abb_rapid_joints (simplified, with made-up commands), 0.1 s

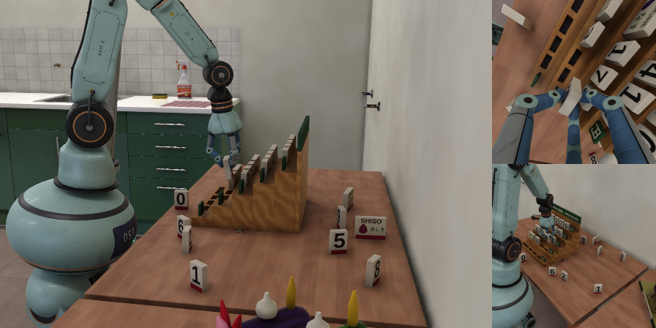R joints -25 1 133 -2 31 22, 309 159 991, 11 10 -99, 99 6 11, 18, tips 0 -22 146, 12 7 146, -13 7 146. Torso joints 274. Base. Camera 613 -1229 1333, -18 96 -24, 98 18 0
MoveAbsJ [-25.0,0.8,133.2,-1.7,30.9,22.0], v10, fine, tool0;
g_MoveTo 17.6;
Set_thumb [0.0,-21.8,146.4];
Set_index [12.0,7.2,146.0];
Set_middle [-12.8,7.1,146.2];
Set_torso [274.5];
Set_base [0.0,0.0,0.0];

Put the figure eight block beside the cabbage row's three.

MoveAbsJ [-30.9,4.0,134.2,-4.4,25.2,33.8], v300, fine, tool0;
g_MoveTo 3.1;
Set_thumb [0.0,-15.9,144.3];
Set_index [8.6,4.6,144.3];
Set_middle [-7.8,1.8,143.2];
